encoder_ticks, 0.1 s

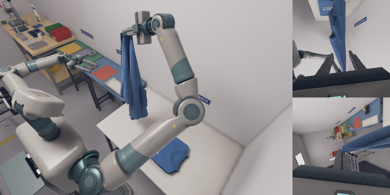R joints 114 21 -61 78 -55 66 94, 575 101 912, 5 90 -43, -33 -39 -86, 3. L joints 77 94 -81 103 -4 62 -92, 497 411 579, 32 -94 -10, 95 33 0, 64. Torso joints 909. Base. Camera 69 -485 1276, 50 45 -74, 66 -75 0
3341,2283,1354,2938,1422,2801,3115,3,2926,3120,1128,3217,2001,2756,1005,64,909,0,0,2048

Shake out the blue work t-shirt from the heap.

3341,2283,1354,2939,1422,2801,3115,0,2926,3121,1128,3217,2001,2756,1005,64,909,0,0,2048
